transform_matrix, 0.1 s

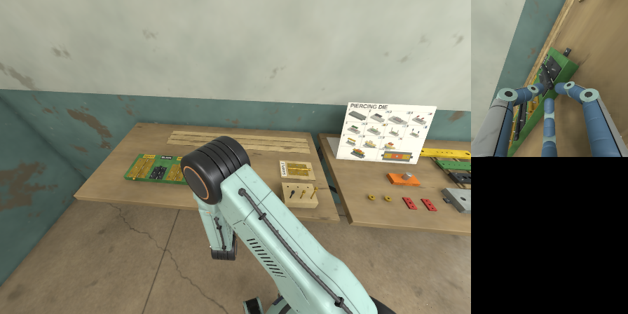R 458 120 895, 93 -30 -21, -20 7 -98, 22, tips 0 -19 147, 16 10 147, -17 9 147. Base. Head -12 46. Camera 51 194 1538, 68 -14 -72, -20 -98 0
matrix: -0.303 -0.198 0.932 0.458 -0.953 0.066 -0.296 0.120 -0.003 -0.978 -0.209 0.895; gripper: 0.022; thumb: 0.000 -0.019 0.147; index: 0.016 0.010 0.147; middle: -0.017 0.009 0.147
base: 0.000 0.000 0.000
head: -0.201 0.800

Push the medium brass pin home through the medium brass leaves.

matrix: -0.303 -0.198 0.932 0.456 -0.953 0.066 -0.296 0.119 -0.002 -0.978 -0.209 0.900; thumb: 0.000 -0.018 0.147
head: -0.200 0.799
